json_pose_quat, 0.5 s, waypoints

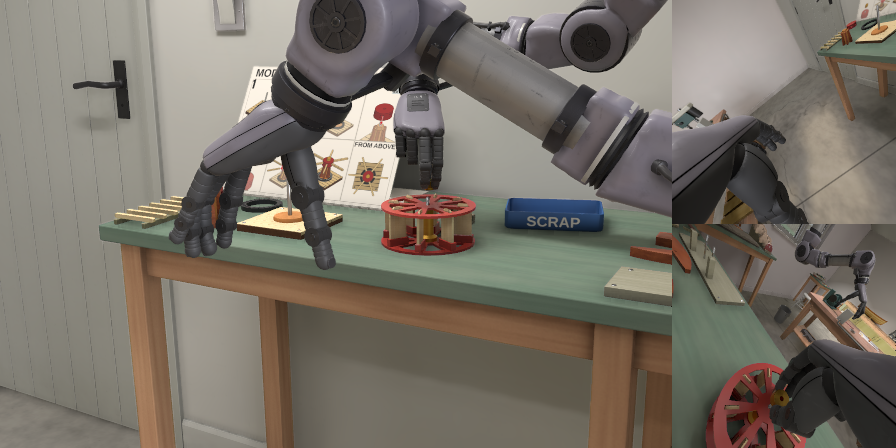R 496 -357 925, 0 -1 -100, -34 94 -1, 18, tips 15 30 124, 22 63 125, 5 63 125, -12 43 56, -28 40 51. L 456 264 989, 0 0 -100, -99 15 0, 96, tips 15 12 123, 26 -106 124, 5 -106 125, -16 -106 122, -40 -102 103. Base. Camera 121 875 1190, 39 -89 -25, -92 -39 -3
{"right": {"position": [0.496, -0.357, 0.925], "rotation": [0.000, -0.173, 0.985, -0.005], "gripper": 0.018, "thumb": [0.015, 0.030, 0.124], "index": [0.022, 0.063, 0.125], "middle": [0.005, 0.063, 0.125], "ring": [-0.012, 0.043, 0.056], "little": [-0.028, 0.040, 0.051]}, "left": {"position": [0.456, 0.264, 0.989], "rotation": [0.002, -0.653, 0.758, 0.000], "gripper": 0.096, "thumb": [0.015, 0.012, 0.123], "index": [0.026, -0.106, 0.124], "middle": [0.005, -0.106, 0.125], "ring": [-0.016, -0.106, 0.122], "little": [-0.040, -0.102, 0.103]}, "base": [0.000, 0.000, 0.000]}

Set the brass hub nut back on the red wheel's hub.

{"right": {"position": [0.498, -0.356, 0.921], "rotation": [0.000, -0.189, 0.982, 0.000], "gripper": 0.003, "thumb": [0.016, 0.039, 0.122], "index": [0.022, 0.057, 0.123], "middle": [0.005, 0.058, 0.124], "little": [-0.027, 0.040, 0.051]}, "left": {"rotation": [0.002, -0.652, 0.758, 0.000]}}
